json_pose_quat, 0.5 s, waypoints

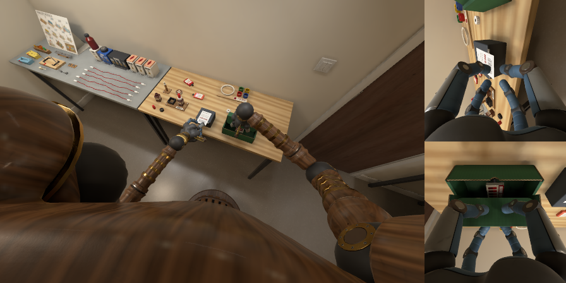R 661 -32 164, 44 -5 -89, 72 62 32, 47, tips 0 -33 177, 35 -2 177, 0 33 177, -33 1 176. L 587 256 97, 81 -11 -57, -50 -65 -58, 36, tips 0 28 179, 27 0 179, 0 -27 179, -28 0 179. Base. Camera 94 18 944, 43 12 -90, 27 -96 0
{"right": {"position": [0.661, -0.032, 0.164], "rotation": [0.217, 0.428, 0.874, 0.076], "gripper": 0.047, "thumb": [0.000, -0.033, 0.177], "index": [0.035, -0.002, 0.177], "middle": [0.000, 0.033, 0.177], "ring": [-0.033, 0.001, 0.176]}, "left": {"position": [0.587, 0.256, 0.097], "rotation": [0.147, -0.796, 0.393, -0.437], "gripper": 0.036, "thumb": [0.000, 0.028, 0.179], "index": [0.027, 0.000, 0.179], "middle": [0.000, -0.027, 0.179], "ring": [-0.028, 0.000, 0.179]}, "base": [0.000, 0.000, 0.000]}

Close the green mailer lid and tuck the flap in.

{"right": {"position": [0.662, -0.033, 0.160], "rotation": [0.243, 0.426, 0.868, 0.082], "gripper": 0.044, "index": [0.032, 0.000, 0.176], "middle": [0.000, 0.031, 0.176], "ring": [-0.032, 0.000, 0.176]}, "left": {"position": [0.588, 0.256, 0.097], "rotation": [0.149, -0.795, 0.394, -0.436], "index": [0.028, 0.000, 0.179], "middle": [0.000, -0.028, 0.179]}}
